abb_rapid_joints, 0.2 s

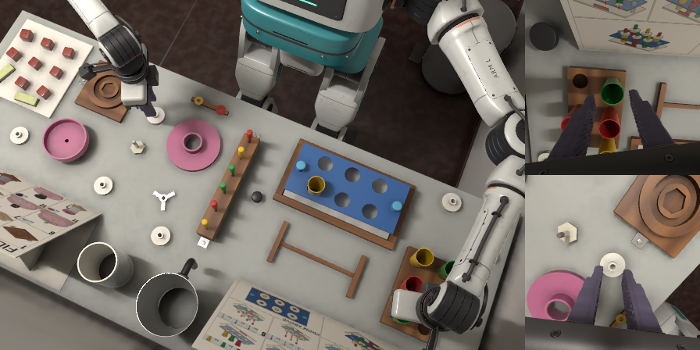R joints 101 62 -112 126 -92 78 -55, 361 -256 72, 0 0 -100, -89 -46 0, 28. L joints 91 48 -90 56 90 -91 20, 571 440 122, 0 0 -100, 22 -98 0, 48. Torso joints 366. Base. Camera 718 198 1185, -26 -12 -96, -40 92 -1
T_ROB_R: MoveAbsJ [101.4,62.4,-111.5,125.8,-92.4,77.6,-54.6], vmax, fine, tool0;
T_ROB_R: g_MoveTo 27.5;
T_ROB_L: MoveAbsJ [91.1,48.1,-90.1,55.6,90.1,-91.2,20.0], vmax, fine, tool0;
T_ROB_L: g_MoveTo 48.1;
Set_torso [366.2];
Set_base [0.0,0.0,0.0];

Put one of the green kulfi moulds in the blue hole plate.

T_ROB_L: MoveAbsJ [88.9,47.9,-89.9,55.2,89.7,-89.1,19.8], vmax, fine, tool0;
Set_base [0.1,0.1,0.0];
